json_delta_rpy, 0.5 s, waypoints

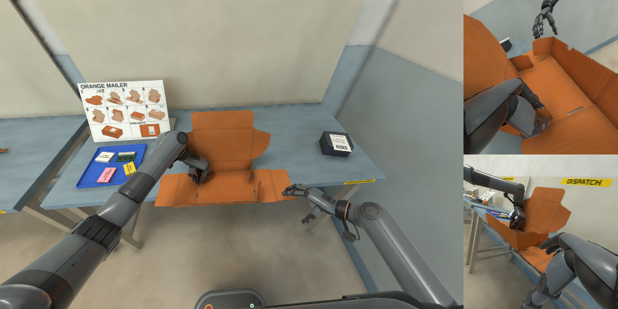R 397 -262 903, 16 51 -85, 80 43 41, 96, tips 17 -13 122, 29 106 123, 6 107 125, -18 107 121. L 557 99 876, -20 6 -98, -7 99 7, 0, tips 18 -30 123, 23 -43 122, 6 -44 122, -13 -47 121. Base. Camera 124 -6 1496, 68 -5 -73, -7 -100 0

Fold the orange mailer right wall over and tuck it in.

{"right": {"position": {"x": -18.7, "y": -14.5, "z": -91.9}, "rotation": {"roll": 5.8, "pitch": -3.8, "yaw": -13.2}, "thumb": {"thumb_x": -0.1, "thumb_y": -0.5, "thumb_z": 0.1}, "index": {"index_x": 0.3, "index_y": 0.0, "index_z": 0.8}, "middle": {"middle_x": 0.0, "middle_y": -0.5, "middle_z": -0.1}, "ring": {"ring_x": 0.0, "ring_y": -0.2, "ring_z": 0.0}}, "left": {"position": {"x": 0.1, "y": 1.7, "z": -13.0}, "rotation": {"roll": -0.1, "pitch": 1.3, "yaw": -0.1}, "thumb": {"thumb_x": 1.5, "thumb_y": -23.9, "thumb_z": -8.3}, "index": {"index_x": -1.0, "index_y": 11.2, "index_z": -6.0}, "middle": {"middle_x": 0.0, "middle_y": 4.2, "middle_z": -2.1}, "ring": {"ring_x": -0.3, "ring_y": 0.1, "ring_z": 0.0}}}
